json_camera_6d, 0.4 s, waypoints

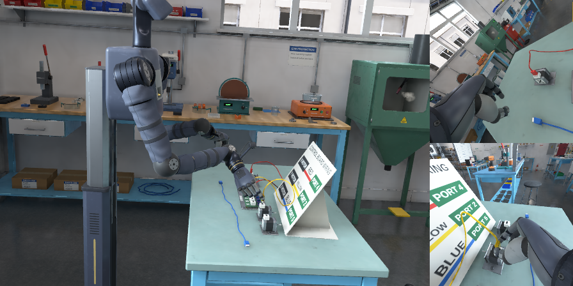R 182 210 1634, 59 79 18, 1 22 -98, 4, tips 15 33 124, 15 59 126, 7 45 64, -10 43 56, -22 41 51. L 36 47 1991, 5 83 56, -69 43 -58, 10, tips 15 -29 124, 15 -64 125, 6 -44 74, -10 -40 66, -21 -39 59. Base. Camera 679, 6 -97 -24
{"right": {"position": [0.182, 0.210, 1.634], "rotation": [0.809, -0.575, -0.122, 0.006, 0.215, -0.977], "gripper": 0.004, "thumb": [0.015, 0.033, 0.124], "index": [0.015, 0.059, 0.126], "middle": [0.007, 0.045, 0.064], "ring": [-0.010, 0.043, 0.056], "little": [-0.022, 0.041, 0.051]}, "left": {"position": [0.036, 0.047, 1.991], "rotation": [0.723, 0.360, -0.590, -0.689, 0.435, -0.580], "gripper": 0.010, "thumb": [0.015, -0.029, 0.124], "index": [0.015, -0.064, 0.125], "middle": [0.006, -0.044, 0.074], "ring": [-0.010, -0.040, 0.066], "little": [-0.021, -0.039, 0.059]}, "base": [0.000, 0.000, 0.000]}

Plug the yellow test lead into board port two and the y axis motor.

{"right": {"position": [0.181, 0.218, 1.637], "rotation": [0.809, -0.575, -0.121, 0.006, 0.215, -0.977], "gripper": 0.000, "thumb": [0.016, 0.041, 0.122], "index": [0.016, 0.050, 0.123], "middle": [0.007, 0.045, 0.064], "ring": [-0.010, 0.043, 0.056], "little": [-0.021, 0.041, 0.051]}, "left": {"position": [0.036, 0.047, 1.991], "rotation": [0.723, 0.360, -0.590, -0.689, 0.434, -0.580], "gripper": 0.010, "thumb": [0.015, -0.029, 0.124], "index": [0.015, -0.065, 0.126], "middle": [0.006, -0.044, 0.074], "ring": [-0.010, -0.040, 0.066], "little": [-0.021, -0.039, 0.059]}, "base": [0.000, 0.000, 0.000]}
